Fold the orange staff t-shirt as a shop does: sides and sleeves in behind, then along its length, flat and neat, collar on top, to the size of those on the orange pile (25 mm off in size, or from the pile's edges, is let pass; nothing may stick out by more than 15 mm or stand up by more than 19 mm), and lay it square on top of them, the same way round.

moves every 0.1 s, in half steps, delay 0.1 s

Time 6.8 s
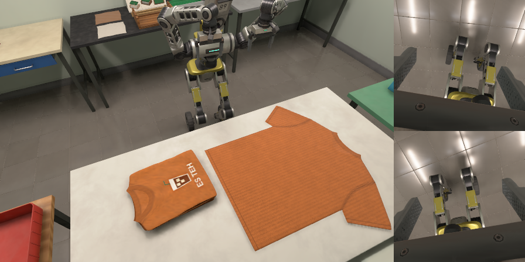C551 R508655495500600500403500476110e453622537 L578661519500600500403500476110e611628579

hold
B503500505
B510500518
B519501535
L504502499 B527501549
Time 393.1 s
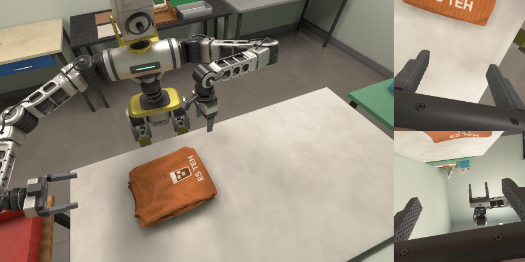C551 R391664320587535535460510591110e335634371 L498660383495600498451500587070e559612428

L506530504501476515492
L505532502499476515500
L505532502499474515492
L505532502499472515500
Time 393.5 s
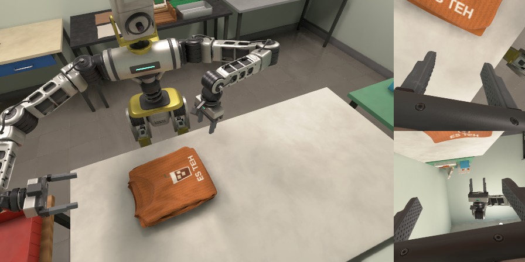C551 R391664320587535535460510591110e335634371 L499667384485599496436494577054e562617435

L504534501499472515492
L503534501500472517500
L502536499500472517492
L502536499500472517500
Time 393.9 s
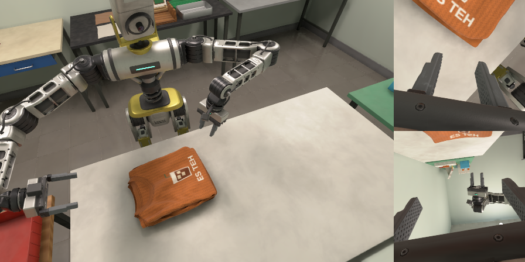C551 R391664320587535535460510591110e335634371 L500673384476597492424486564046e563621441

L500534500500472517496
L497534499501472516500
L497536499506472517500
L497536499508472518500
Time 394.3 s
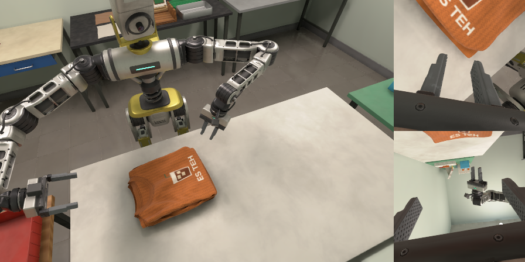C551 R391664320587535535460510591110e335634371 L500682384465592485414474544034e565625448

L497534499508474518500e503504514
Re500496500 L496534501508476518500
L496532501508476518500
L496534501510476518500
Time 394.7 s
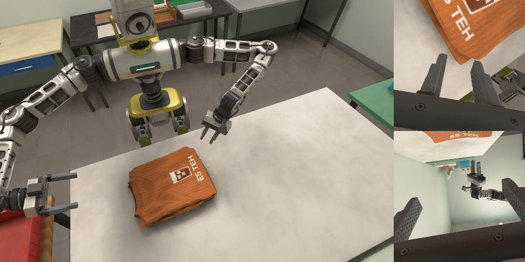C551 R391664320587535535460510591110e335634371 L499689384456588484412461527034e565626450

L496532499510476518500
L496532499508476518500
L496530501508478516500
L498528501508478516500
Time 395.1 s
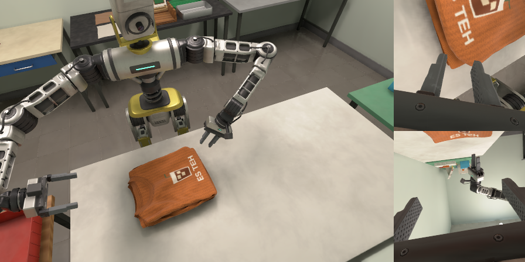C551 R391664320587535535460510591110e335633371 L498697384447582481416447505034e565629452

L496528499507480514500
L496526499507480514500
L496524499507482514500
L498524501506482513500
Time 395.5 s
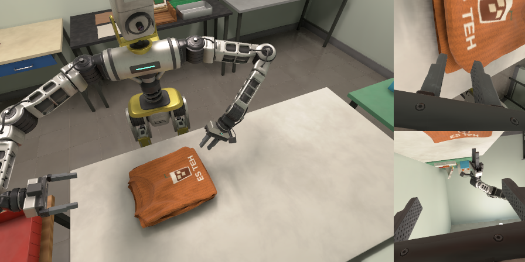C551 R391664320587535535460510591110e335633371 L497703384441577477423437489034e565631453

L498522501506484511500
L496520501506486511500
L496520499506486511500
L497518499505486509500
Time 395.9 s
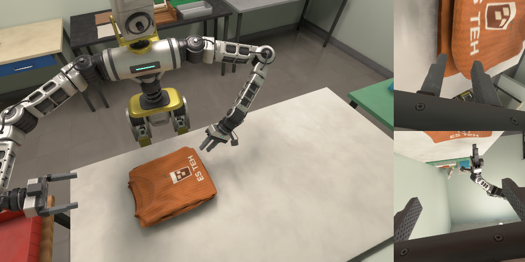C551 R391664320587535535460510591110e335633371 L497707384438573474430432479034e564633453

L500514500505488509500
L500508500
hold
hold
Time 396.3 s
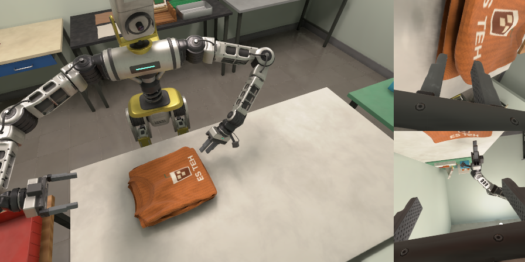C551 R391664320587535535460510591110e335633371 L496710384436571471436429470034e564635453

hold
L497502499
L492506496499500503500
L488510496
L485510494
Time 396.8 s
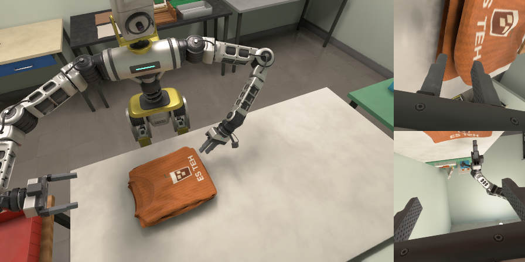C551 R391664320587535535460510591110e335633371 L495711383435570470436428471034e564636452

L485512494499500503500
L485512493
L485512493499500503500
L485512493499500503500
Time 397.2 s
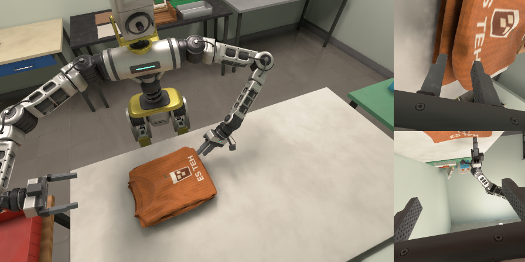C551 R391664320587535535460510591110e335633371 L492713382434569470437427471034e563638449

L485512493499500503500
L487510494
L490508495499500503500
L492508496
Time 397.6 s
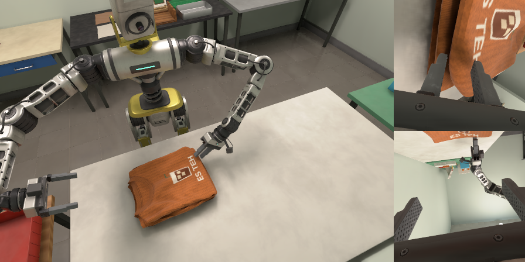C551 R391664320587535535460510591110e335633371 L489716380433567470439426472034e562641446

L495504498
hold
L500500500
hold
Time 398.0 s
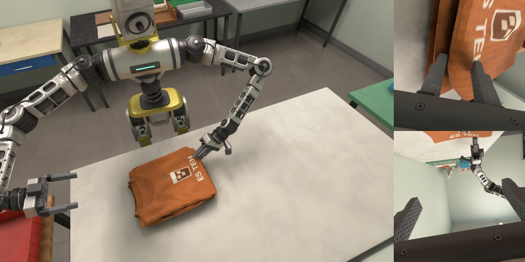C551 R391664320587535535460510591110e335633371 L488717380432567469439425472034e562641446

L500500500500500500492
hold
L500500500500500500492
hold
L500500500500500500492
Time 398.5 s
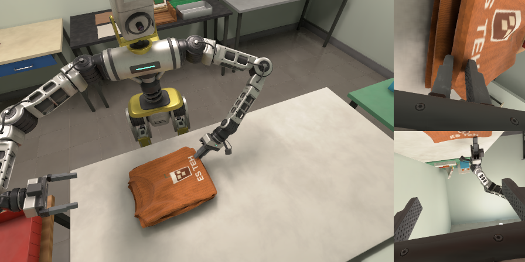C551 R391664320587535535460510591110e335633371 L488717380432567469439425472018e562641446

hold
L500500500500500500496
hold
L500500500500500500497
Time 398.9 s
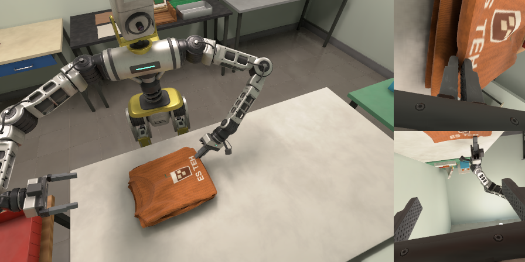C551 R391664320587535535460510591110e335633371 L488717380432567469439425472006e562641446

hold
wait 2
L501498502
L499496503
L499496503
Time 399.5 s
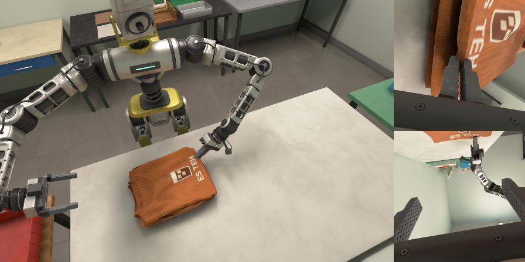C551 R391664320587535535460510591110e335633371 L488716380432567469439425472005e562641446

L499496504
L500498506
L498498505
L498500505
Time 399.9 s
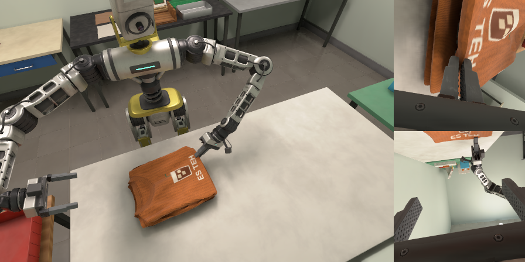C551 R391664320587535535460510591110e335633371 L488716381432567469439425472005e562641446

L498500507
L498502507
L498502507
L498504505
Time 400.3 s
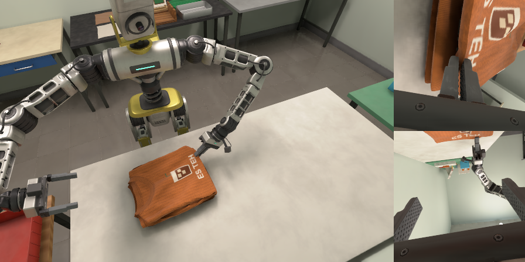C551 R391664320587535535460510591110e335633371 L487716382432567469439425472005e562640447

L499504504
L499504504
hold
hold
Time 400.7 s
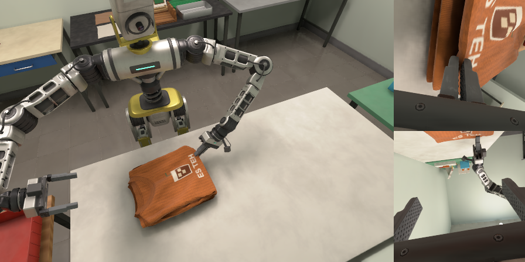C551 R391664320587535535460510591110e335633371 L487717383432567469439425472005e562641447

L500502500
hold
L500500500
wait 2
L500500500500500500523
hold
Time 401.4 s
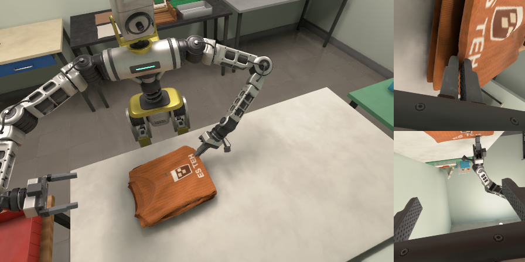C551 R391664320587535535460510591110e335633371 L487717383432567469439425472005e562641447

hold
L500502500
hold
hold
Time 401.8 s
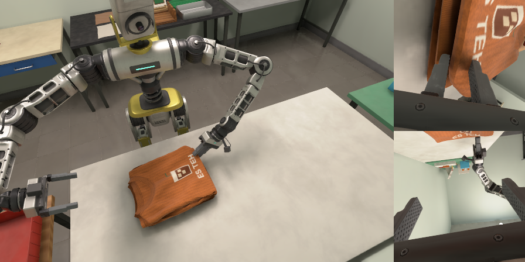C551 R391664320587535535460510591110e335633371 L487717383432567469439425472028e562641447

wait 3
L505494502
L511488507
L517482507
L520480508
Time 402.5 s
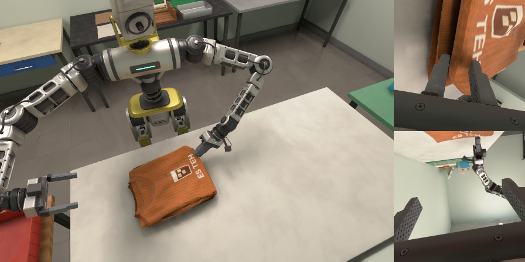C551 R391664320587535535460510591110e335633371 L488716384432567469439425472028e563640449

L520478508
L520478508
L517482507
L514486504
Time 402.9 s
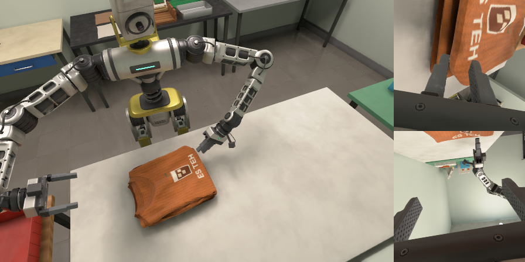C551 R391664320587535535460510591110e335633371 L493711386432567469439426472028e564636455

L508492504
L503498501
hold
hold
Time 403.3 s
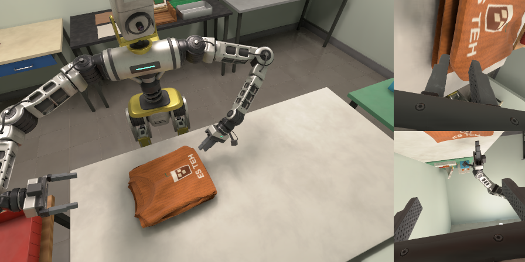C551 R391664320587535535460510591110e335633371 L495709386432567469439425472028e564635456

L500494500499504496540
L503488501497510491540
L504484501494512489540
L506482498494514489540
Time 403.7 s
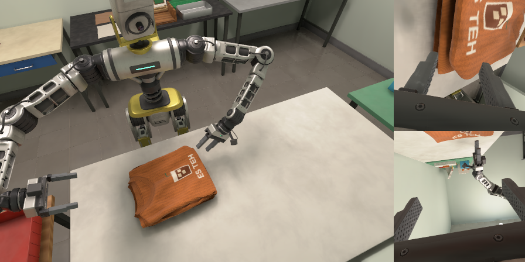C551 R391664320587535535460510591110e335633371 L495708386434569471435428477068e564635456

L504480501496516489540
L504480499494516487514
L504478499493516486500
L504476499493518486500
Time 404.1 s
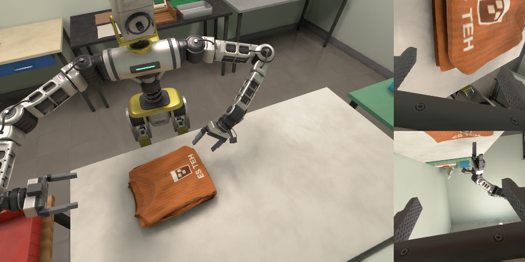C551 R391664320587535535460510591110e335633371 L496703386437574475427433488110e564633456

L504474499492520484500
L506474498492520484500e501486489
L506472498492520484500e500484487
L506472498492522482500
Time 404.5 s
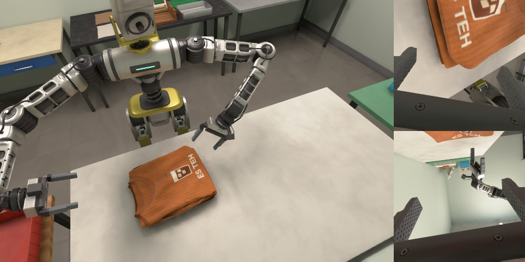C551 R391664320587535535460510591110e335633371 L497698386443580480418443503110e565630455

L506470498492522482500
L505468496492524482500
L504468494491524480500
L505468496491524480500
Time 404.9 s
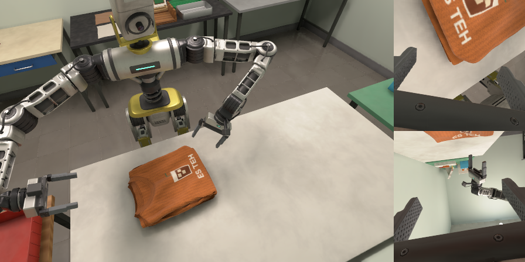C551 R391664320587535535460510591110e335633371 L498690385453587483413458524110e565627452

L507466495491524480500
L506464494491526480500
L504464494491526480500
L504464494493526481500
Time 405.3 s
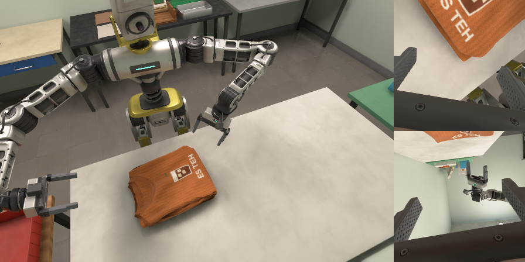C551 R391664320587535535460510591110e335633371 L500682384464592485414473543110e565625448

L505464496499528484500
L502464495502530487500
L502464493502530487500
L500462494501528485500
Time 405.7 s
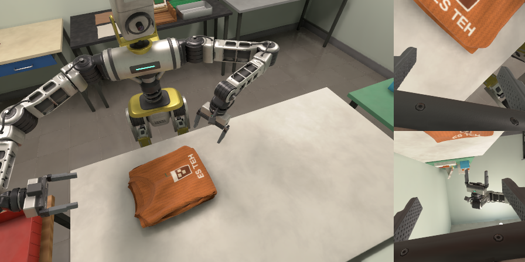C551 R391664320587535535460510591110e335633371 L500675383471595491421482559110e564623443

L500462494501528485500
L499464492502528487500e487472462
L499466490502528487500e488472464
L499466492502526487500
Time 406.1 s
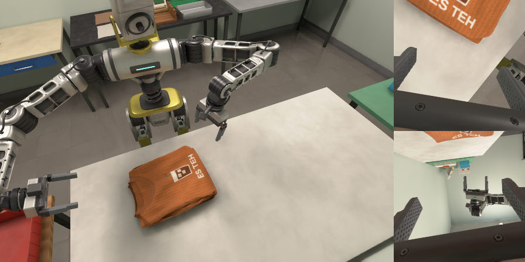C551 R391664320587535535460510591110e335634371 L501667381481598497434490575110e562618436

L497466492502526487500
L497468491502524487500
L496468489502524489500
L497468491502524489500
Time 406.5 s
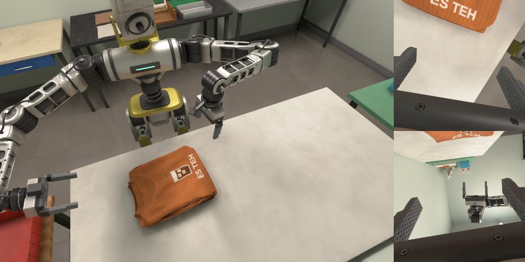C551 R391664320587535535460510591110e335633371 L500659379491600501451494587110e558612426

L497470491501522489500
L497472491501520489500
L497474491501518491500
L495476491501518491500
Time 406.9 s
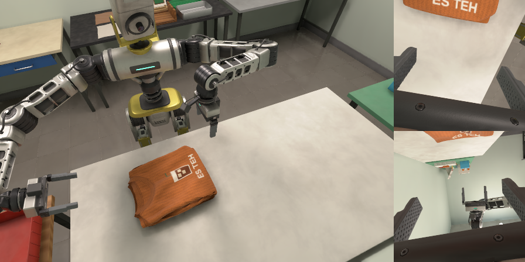C551 R391664320587535535460510591110e335633371 L499653377499600503464497593110e555610422

L495478493501518491500
L497478492501516491500
L497480492500514494500
L498484494500512494500
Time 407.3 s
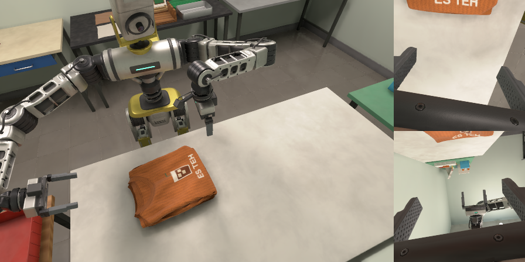C551 R391664320587535535460510591110e335633371 L498648375506600503477498597110e551606417

L499490496
hold
L500500500500500500500
hold
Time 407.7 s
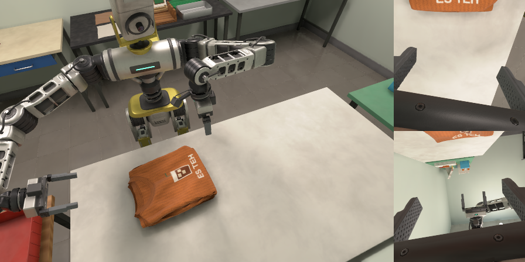C551 R391664320587535535460510591110e335633371 L498646375508600503480498598110e550605416

L500500500
hold
hold
hold
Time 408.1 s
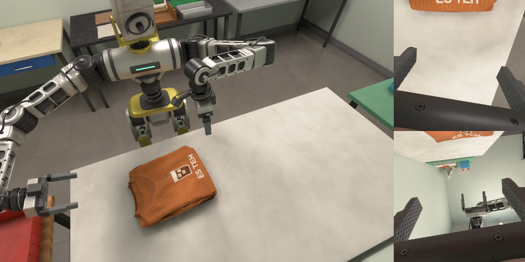C551 R391664320587535535460510591110e335633371 L498646375508600503480498598110e550605416

hold
hold
hold
hold
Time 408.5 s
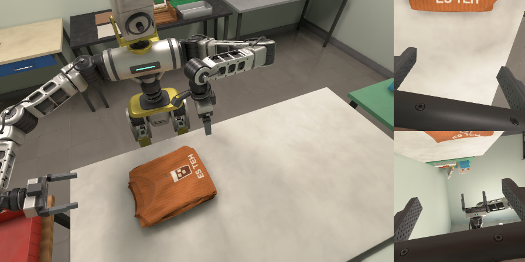C551 R391664320587535535460510591110e335633371 L498646375508600503480498598110e550605416

done
